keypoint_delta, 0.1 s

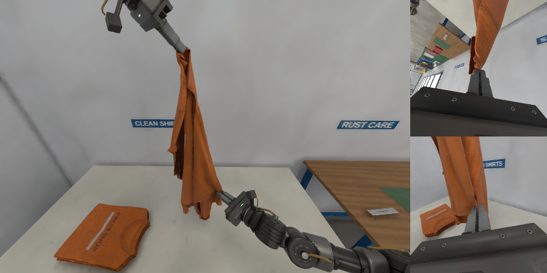R 63 498 393, -65 14 74, 74 -11 67, 4. L -69 -13 461, 58 72 39, -57 3 82, 3. Base. Head 2 30. Camera 854, 0 50 87, 100 0 0

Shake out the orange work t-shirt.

R536478505502510499495509494 L503501509494497510499500502 B500500500 E500500
